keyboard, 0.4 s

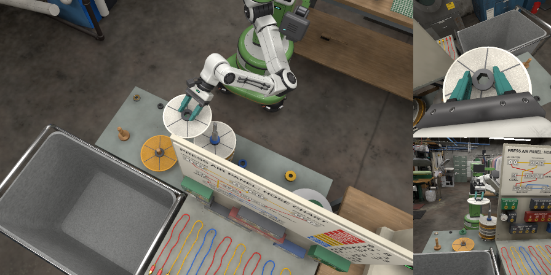R -94 1108 546, -54 62 -58, -73 0 68, 49. Base. Camera 1548, -1 93 37, 100 1 0

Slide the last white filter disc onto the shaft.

> d87 s19 x10
